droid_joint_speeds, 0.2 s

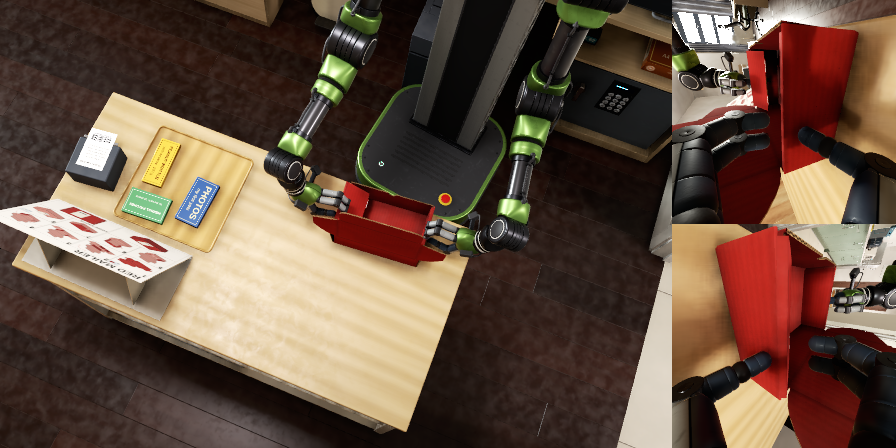R joints 0 25 53 21 -78 -109, 585 -60 844, -16 85 -50, -21 46 86, 35, tips 0 -21 127, 12 32 131, -12 32 131. L joints 17 4 79 30 -80 -100, 521 164 845, 26 -90 -36, 1 38 -93, 27, tips 0 22 128, 12 -22 131, -12 -21 130. Torso joints 703. Base. Camera 1128 228 2548, -28 -16 -95, -52 85 1

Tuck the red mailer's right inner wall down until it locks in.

[0.03, -0.23, 0.36, -0.01, -0.14, 0.02, 0.70, 0.000, -0.032, 0.009, 0.000, 0.000, 0.000, 0.000, 0.000, 0.000, 0.02, -0.05, -0.02, 0.09, 0.03, -0.06, 0.75, 0.000, 0.000, 0.000, 0.000, 0.000, 0.000, 0.000, -0.005, -0.001, 0.000, 0.000, 0.000, 0.00]
